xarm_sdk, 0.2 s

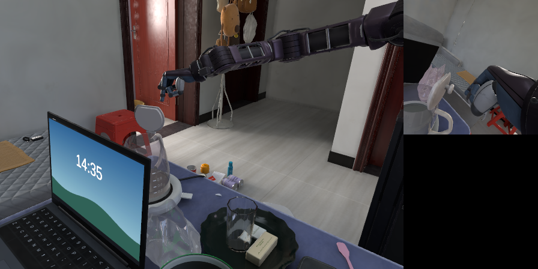R 394 -686 283, 36 -27 -89, 30 -88 38, 0, tips 18 37 67, 15 41 105, 5 37 63, -8 34 55, -19 32 51. Camera 963 -85 512, -72 -57 -38, -63 78 3
arm.set_servo_cartesian([393.8, -685.7, 282.8, 156.8, -13.6, 24.4])
arm.set_gripper_position(0)
arm.move_thumb(18.0, 37.2, 67.3)
arm.move_index(14.7, 40.7, 104.8)
arm.move_middle(5.1, 36.6, 62.7)
arm.move_ring(-8.1, 33.7, 55.4)
arm.move_little(-19.1, 32.4, 50.6)

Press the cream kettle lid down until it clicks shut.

arm.set_servo_cartesian([393.6, -705.9, 274.0, 155.2, -9.4, 22.3])
arm.move_thumb(17.9, 37.1, 67.6)
arm.move_index(14.8, 40.6, 104.9)
arm.move_middle(5.0, 36.7, 63.1)
arm.move_ring(-8.1, 33.8, 55.3)
arm.move_little(-19.1, 32.4, 50.5)
